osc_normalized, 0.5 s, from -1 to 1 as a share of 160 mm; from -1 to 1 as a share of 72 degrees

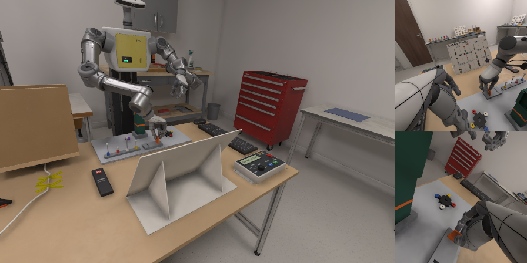R 711 -89 67, 0 0 -100, -5 100 0, 7, tips 17 40 135, 25 63 135, 7 63 135, -11 43 71. L 596 80 244, 0 -41 -91, -100 0 0, 22, tips 15 -24 122, 17 -78 123, 7 -47 80, -11 -44 71. Base. Camera 1585 -525 557, -70 58 -42, 60 80 10

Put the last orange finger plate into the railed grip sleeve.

[0.000, 0.000, 0.000, 0.000, 0.000, 0.000, 1.00, 0.005, 0.059, -0.015, -0.004, -0.032, -0.009, -0.005, -0.028, -0.009, 0.000, 0.000, 0.000, 0.000, 0.000, 0.000, 0.000, 0.000, 0.000, 0.57, 0.000, 0.000, 0.000, 0.000, 0.000, 0.000, 0.000, 0.000, 0.000, 0.000, 0.000, 0.000, 0.000, 0.000, 0.000]
